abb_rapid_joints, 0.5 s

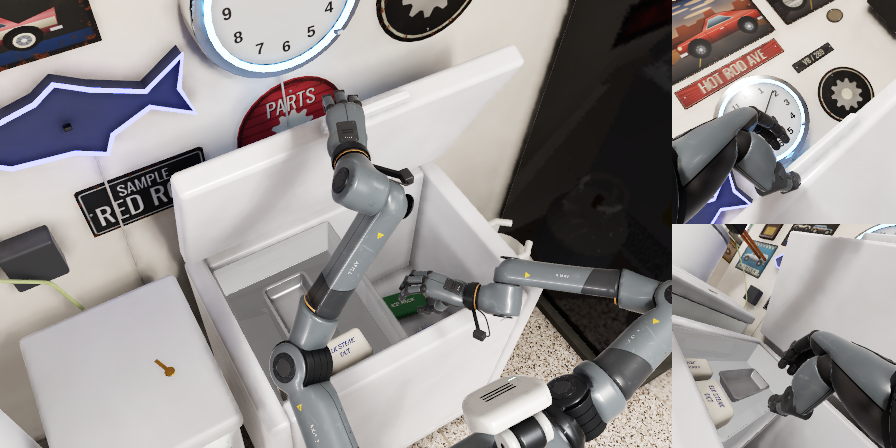R joints 49 104 -63 127 -122 -3 -141, 502 -165 263, 41 39 -82, 69 46 56, 41, tips 17 18 124, 26 75 124, 6 76 124, -15 76 121. L joints 98 19 -24 75 27 -77 35, 663 -64 756, 65 -25 -71, -67 24 -70, 45, tips 17 -16 124, 26 -78 124, 6 -78 124, -15 -78 121. Torso joints 539. Camera -89 385 1599, 53 -30 -80, -49 -87 0
T_ROB_R: MoveAbsJ [48.6,104.0,-63.3,126.7,-121.5,-3.1,-141.0], vmax, fine, tool0;
T_ROB_R: g_MoveTo 41.5;
T_ROB_R: Set_thumb [16.5,17.7,123.6];
T_ROB_R: Set_index [26.1,75.3,124.4];
T_ROB_R: Set_middle [5.6,75.9,124.4];
T_ROB_R: Set_ring [-15.2,75.7,121.0];
T_ROB_L: MoveAbsJ [98.4,18.7,-23.7,75.1,26.6,-76.5,34.7], vmax, fine, tool0;
T_ROB_L: g_MoveTo 45.3;
T_ROB_L: Set_thumb [17.0,-15.9,123.7];
T_ROB_L: Set_index [26.3,-77.6,124.3];
T_ROB_L: Set_middle [5.6,-77.7,124.4];
T_ROB_L: Set_ring [-15.4,-78.1,121.4];
Set_torso [538.9];

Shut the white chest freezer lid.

T_ROB_R: MoveAbsJ [42.4,114.5,-74.3,126.0,-129.3,-32.1,-143.4], vmax, fine, tool0;
T_ROB_R: g_MoveTo 41.9;
T_ROB_R: Set_thumb [16.6,17.6,123.6];
T_ROB_R: Set_index [26.1,76.4,124.4];
T_ROB_R: Set_middle [5.6,75.6,124.3];
T_ROB_R: Set_ring [-14.8,75.9,121.0];
T_ROB_L: MoveAbsJ [100.6,17.0,-24.8,68.1,27.0,-72.6,33.7], vmax, fine, tool0;
T_ROB_L: g_MoveTo 45.7;
T_ROB_L: Set_thumb [17.0,-15.6,123.6];
T_ROB_L: Set_index [26.1,-77.9,124.2];
T_ROB_L: Set_middle [5.6,-77.8,124.2];
T_ROB_L: Set_ring [-15.7,-77.9,121.3];
